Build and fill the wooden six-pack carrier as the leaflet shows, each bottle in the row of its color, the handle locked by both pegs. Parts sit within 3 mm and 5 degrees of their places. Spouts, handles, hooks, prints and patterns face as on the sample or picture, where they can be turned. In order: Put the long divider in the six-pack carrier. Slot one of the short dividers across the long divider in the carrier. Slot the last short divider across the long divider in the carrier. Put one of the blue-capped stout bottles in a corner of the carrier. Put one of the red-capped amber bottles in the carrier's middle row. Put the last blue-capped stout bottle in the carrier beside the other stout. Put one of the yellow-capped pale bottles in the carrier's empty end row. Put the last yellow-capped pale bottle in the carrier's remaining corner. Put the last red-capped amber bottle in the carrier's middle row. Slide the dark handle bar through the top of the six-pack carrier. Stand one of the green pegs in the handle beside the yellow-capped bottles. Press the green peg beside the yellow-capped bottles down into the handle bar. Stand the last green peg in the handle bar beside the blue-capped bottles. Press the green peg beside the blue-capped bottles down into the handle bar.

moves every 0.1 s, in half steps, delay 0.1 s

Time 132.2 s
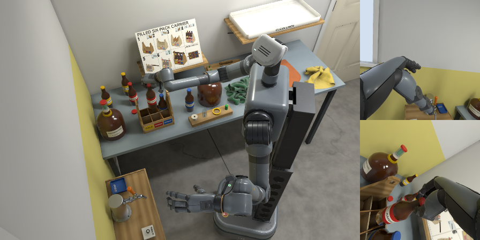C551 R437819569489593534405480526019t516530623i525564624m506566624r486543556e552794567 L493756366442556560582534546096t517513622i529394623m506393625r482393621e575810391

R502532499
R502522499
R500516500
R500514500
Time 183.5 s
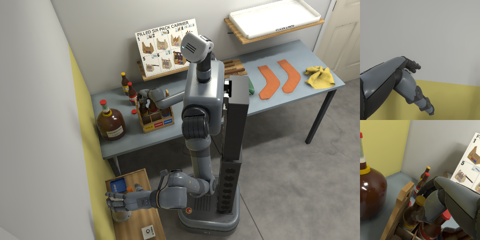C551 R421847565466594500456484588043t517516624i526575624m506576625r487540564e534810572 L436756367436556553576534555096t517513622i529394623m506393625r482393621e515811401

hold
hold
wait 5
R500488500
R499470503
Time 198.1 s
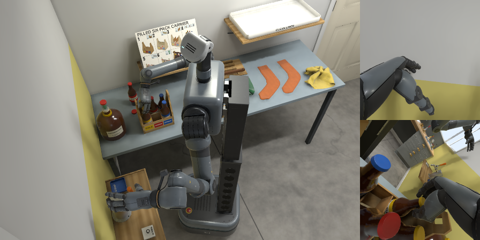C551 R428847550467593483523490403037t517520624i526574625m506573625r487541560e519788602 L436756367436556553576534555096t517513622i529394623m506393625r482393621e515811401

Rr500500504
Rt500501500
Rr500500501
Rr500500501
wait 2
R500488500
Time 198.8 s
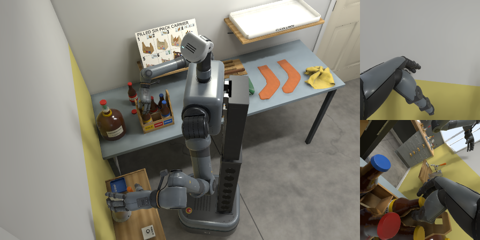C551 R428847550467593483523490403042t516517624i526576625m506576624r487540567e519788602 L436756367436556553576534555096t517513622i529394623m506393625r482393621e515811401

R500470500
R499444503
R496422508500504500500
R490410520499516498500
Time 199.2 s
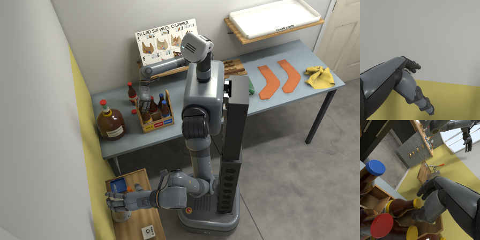C551 R428840551467593483523490403042t516517624i526576625m506576624r487540567e519785603 L436756367436556553576534555096t517513622i529394623m506393625r482393621e515811401

R485412535497526499500
R478432548497532499500e519468517
R476456553497536499500e519474512
R474476553496538499500
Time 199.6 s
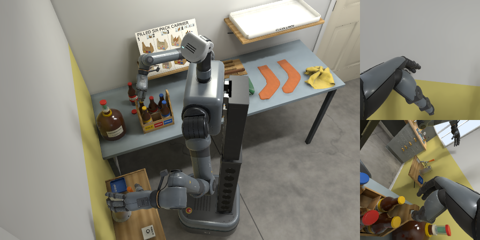C551 R424823558466593488506489401042t516517624i526576625m506576624r487540567e522778607 L436756367436556553576534555096t517513622i529394623m506393625r482393621e515811401

R472488554496538499500
R472496554496538499500
R474500553496538501500
R475504555496538501500
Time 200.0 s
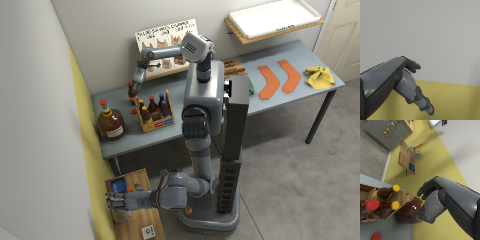C551 R418819569464593495477486404042t516517624i526576625m506576624r487540567e525776608 L436756367436556553576534555096t517513622i529394623m506393625r482393621e515811401

R474506553496538501500
R472504554498538501500
R472506554498538501500
R474508553496538501500
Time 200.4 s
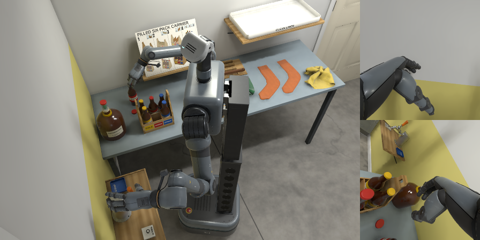C551 R412820582464593503451484414042t516517624i526576625m506576624r487540567e527777608 L436756367436556553576535555096t517513622i529394623m506393625r482393621e515811401

R474510553496538501500
R474512553499538503500
R474516553499538503500
R474524553497538503500
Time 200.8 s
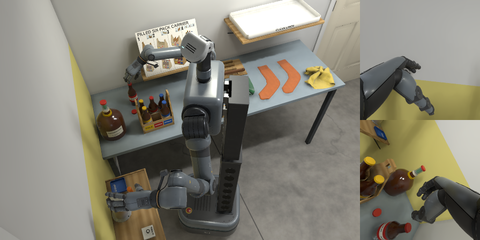C551 R407823594465593511429482432042t516517624i526576625m506576624r487540567e527779607 L436756367436556553576534555096t517513622i529394623m506393625r482393621e515811401

R472534554497536503500
R475548549499532503500
R481560538501528502500
R489554523501516502500
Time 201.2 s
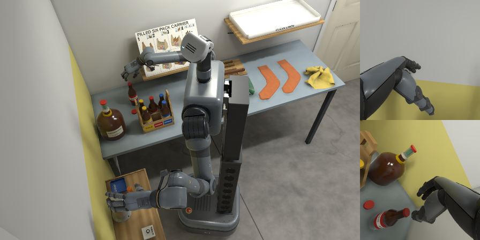C551 R401832606468593519413479456042t516517624i526576625m506576624r487540567e524788601 L436756367436556553576534555096t517513622i529394623m506393625r482393621e515811401

R496538508500506500500
R500518500
hold
R500500500
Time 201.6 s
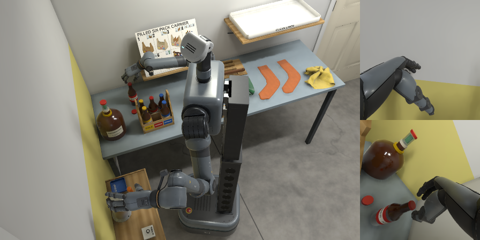C551 R400839608469593520411479460042t516517624i526576625m506576624r487540567e523791599 L436756367436556553576534555096t517513622i529394623m506393625r482393621e515811401

hold
hold
R494508500501502502500t500505500i500495500m500495500
R489518499
R491534499t500505500i500495500m500495500
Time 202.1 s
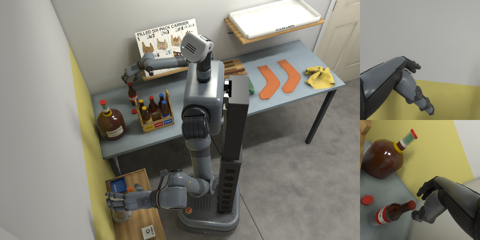C551 R399840608469593521411479461037t516520624i526573625m506573624r487540567e522792598 L436756367436556553576535555096t517513622i529394623m506393625r482393621e515811401

R496542501t500504500i500495500m500495500
R501542502t500504500i500495500m500495500
R500530500t500504500i500495500m500495500
R502514499t500505500i500500499m500501500
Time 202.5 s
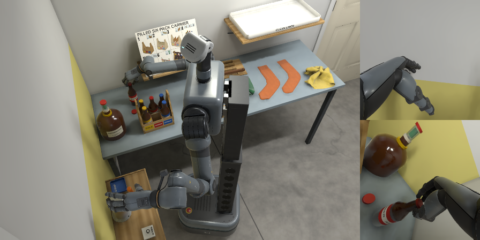C551 R398847608469593521411479461028t517524624i525568625m506568624r487540567e521794597 L436756367436556553576534555096t517513622i529394623m506393625r482393621e515811401

R502504499t500505500i500502500
Rt501505499i500496500m500496499
Rt502513496i499489498m500489497r500500497
R500500500t503522491i499484495m500484494
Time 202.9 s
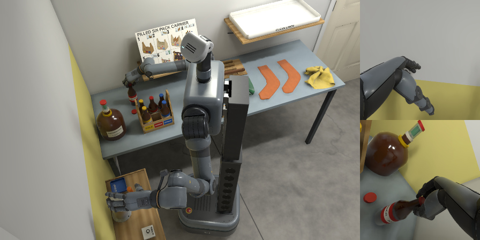C551 R398849608469593521411479461023t516528624i525568625m506569625r487540567e520794597 L436756367436556553576534555096t517513622i529394623m506393625r482393621e515811401

Rt503525490i499485495r500500497
Rt503527490i499485495m500487495r500500497
Rr500500497
Rr500500497
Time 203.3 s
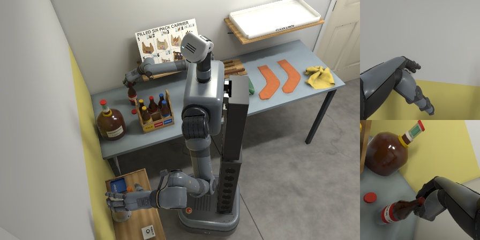C551 R398849608469593521411479461019t516529623i525564624m506564624r487540562e520794597 L436756367436556553576534555096t517513622i529394623m506393625r482393621e515811401

Rr500500497
R500498500
R500488500r500501498
R500474500
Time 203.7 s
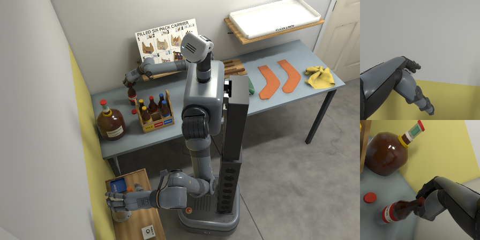C551 R398849608469593521411479461019t516529623i525564624m506564624r487540559e520794597 L436756367436556553576534555096t517513622i529394623m506393625r482393621e515811401

R500454500
R502436499t504527490r500501499
R501412497501500502500
R501398497
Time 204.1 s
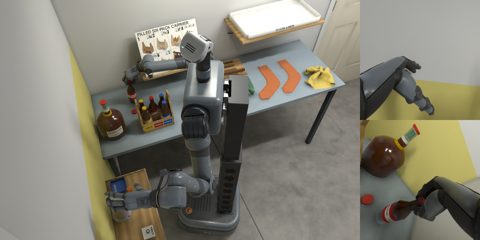C551 R398839608469593521410479461019t516528623i525564624m506564624r487542557e522790600 L436756367436556553576534555096t517513622i529394623m506393625r482393621e515811401

R501390497
R501388497
R501386497
R501386497
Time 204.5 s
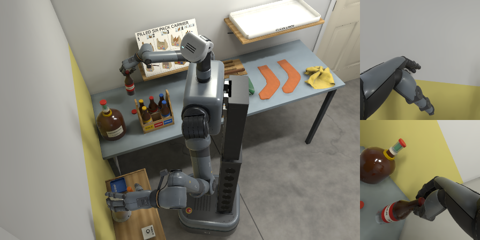C551 R398819608469593521410479461019t517528623i525564624m506564624r487542557e523785604 L436756367436556553576534555096t517513622i529394623m506393625r482393621e515811401

R501386497
R501388497
R501388497
R504388499
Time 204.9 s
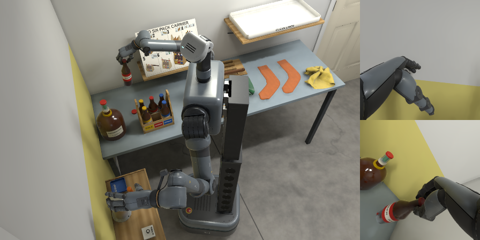C551 R398796608469593521411478461019t517528623i525564624m506563624r487542557e521776609 L436756367436556553576534555096t517513622i529394623m506393625r482393621e515811401

R504386499
R502388499
R501396497
R501408497
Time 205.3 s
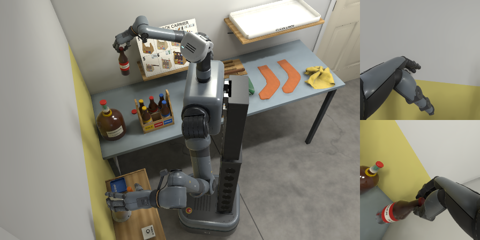C551 R398772608469593521410479461019t517528623i525564624m506563624r487542557e516766612 L436756367436556553576535555096t517513622i529394623m506393625r482393621e515811401

R501432497
R502456499
R504480499
R502490499
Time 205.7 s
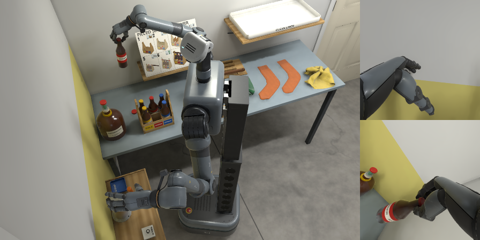C551 R398757608469593521410479461019t517528623i525564624m506563624r487542557e512759614 L436756367436556553576534555096t517513622i529394623m506393625r482393621e515811401

R502496499
hold
hold
hold
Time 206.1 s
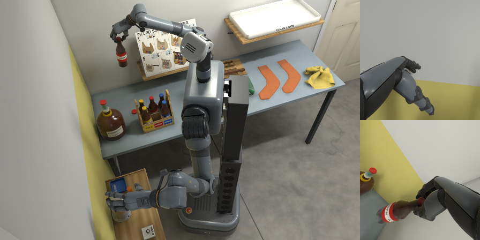C551 R398757608469593521410479461019t517528623i525564624m506563624r487542557e512759614 L436756367436556553576534555096t517513622i529394623m506393625r482393621e515811401

R503496497
hold
R503494497
hold
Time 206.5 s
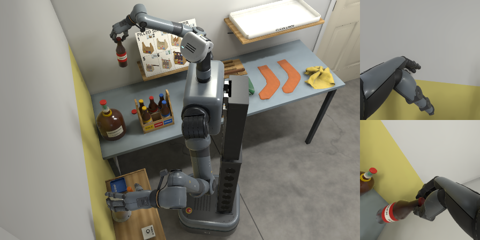C551 R398757608469593521410479461019t517528623i525564624m506563624r487542557e512759614 L436756367436556553576534555096t517513622i529394623m506393625r482393621e515811401

hold
hold
B497500500
B490500501
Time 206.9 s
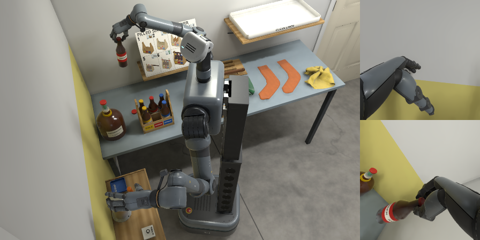C551 R398757608469593521410479461019t517528623i525564624m506563624r487542557e513759614 L436756367436556553576534555096t517513622i529394623m506393625r482393621e515811401

B479500503
B467500505
B457500506
B449500506
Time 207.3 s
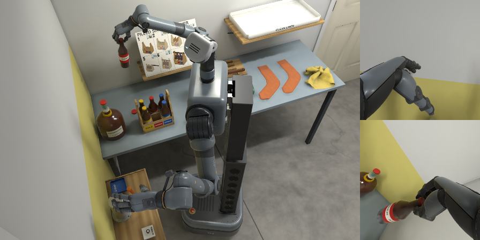C551 R406758605469593521411479460019t517528623i525564624m506563624r487542557e524759612 L447756365436556552576534556096t517513622i529394623m506393625r482393621e529811399

B442500507
B437500509
B435499510
R502496499 B433499510
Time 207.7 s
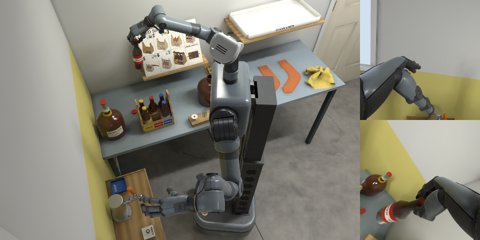C551 R427757601468593520412479458019t517528623i525564624m506563624r487542557e541759610 L472756361435556551574534557096t517513622i529394623m506393625r482393621e549811397

B434499509
B437500507
B442500507
B449500507
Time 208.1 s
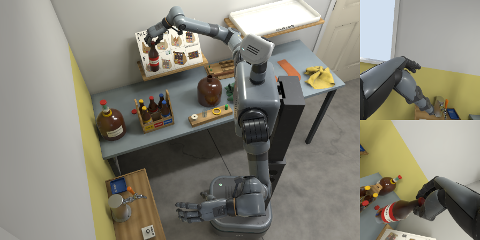C551 R452757594467593519413478456019t517528623i525564624m506563624r487542557e565759607 L504756356433556549573535559096t517513622i529394623m506393625r482393621e580811394

B457500508
B467500506
B478500503
B490500501
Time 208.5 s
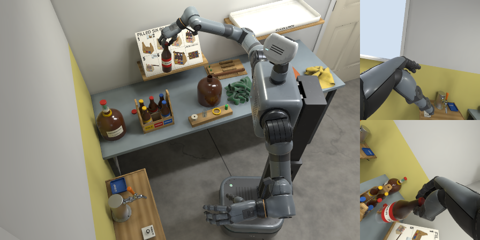C551 R470757591467592519414478454019t517528623i525564624m506563624r487542557e582759606 L526755354432556548571535561096t517513622i529394623m506393625r482393621e601811393

hold
hold
hold
hold
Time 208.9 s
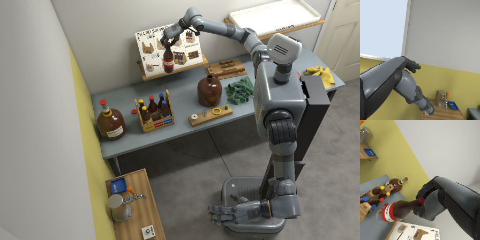C551 R470757591467593519414479454019t517528623i525564624m506563624r487542557e584759605 L528756354432556548571534561096t517513622i529394623m506393625r482393621e604811393

hold
hold
hold
hold
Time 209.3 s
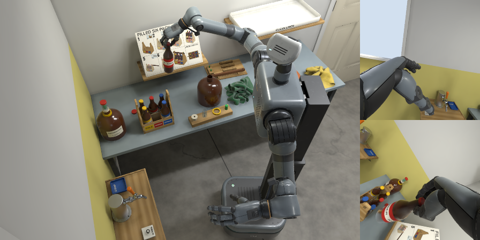C551 R471757591467593519414478454019t517528623i525564624m506563624r487542557e584759605 L528756354432556548571535561096t517513622i529394623m506393625r482393621e604811393

R492502490500502500500
R486504477500506500500
R475510458501512502500
R464516440501518502500
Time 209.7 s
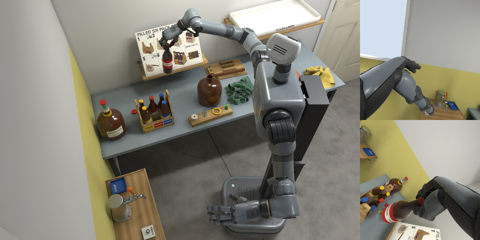C551 R469758588468593520412479457019t517528623i525564624m506563624r487542557e582758605 L528756354432556548571535561096t517513622i529394623m506393625r482393621e604811393

R452524428500522500500
R443528422498524501500e427512479
R443534420498526501500e419528469
R445540422499526503500e418536459
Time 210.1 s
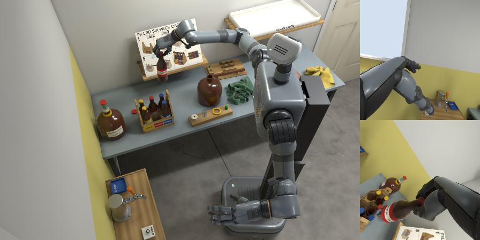C551 R460764575472593524407479470019t517528623i525564624m506563624r487542557e572758603 L528756354432556548571535561096t517513622i529394623m506393625r482393621e604811393

R451546426501522502500e425536454
R457558432501520502500e437538454
R467572448501516502500e461540461
R477586465498510501500e483542470
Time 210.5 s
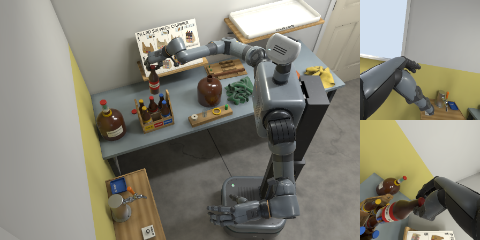C551 R448775559476593529403479487019t517528623i525564624m506563624r487542557e556766593 L528756354432556548571534561096t517513622i529394623m506393625r482393621e604811393

R490596484e505540483
R499600496501502502500e516540492
R503588501
R503576501
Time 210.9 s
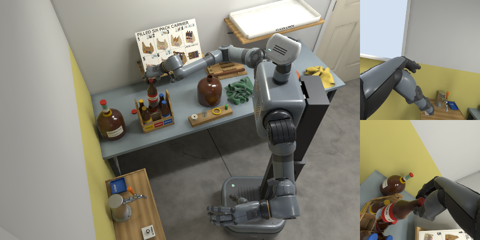C551 R445798554477593530403479492019t517528623i525564624m506563624r487542557e556777588 L528756354432556548571534561096t517513622i529394623m506393625r482393621e604811393

R502552499
R503532497
R501510497
R502500499
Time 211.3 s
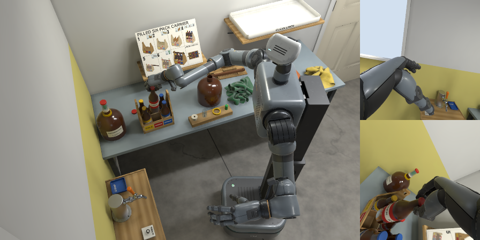C551 R445810554477593530403479492019t517528623i525564624m506563624r487542557e558780587 L528756353432556548571534561096t517513622i529394623m506393625r482393621e604811393

R502494499500500500500
hold
hold
R502494499e506524485
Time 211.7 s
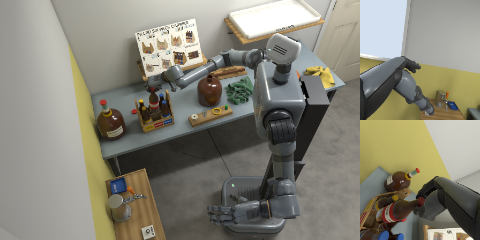C551 R445810554477593530403479492019t517528623i525564624m506563624r487542557e558780587 L528756354432556548571534561096t517513622i529394623m506393625r482393621e604811393

Re507548466
Re508560455
R503498501e506558449
Re506556443
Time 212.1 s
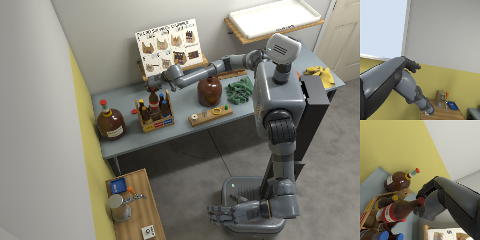C551 R445810554477593530403479492019t517528623i525564624m506563624r487542557e559792579 L528756354432556548571534561096t517513622i529394623m506393625r482393621e604811393

Re504550437
R502496499t502527490m500489495r500501499e503546435
R504498501e502536444
Re500518470
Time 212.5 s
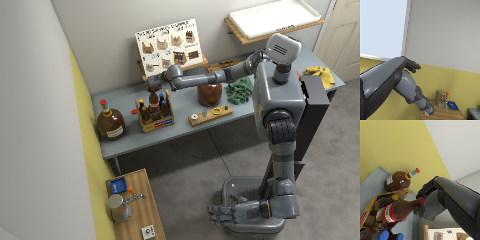C551 R445809554477593529403479491019t516528623i525564624m506563624r486542557e560800568 L528756354432556548571534561096t517513622i529394623m506393625r482393621e604810393

hold
hold
R500506500500500500500
R499518498499500498500
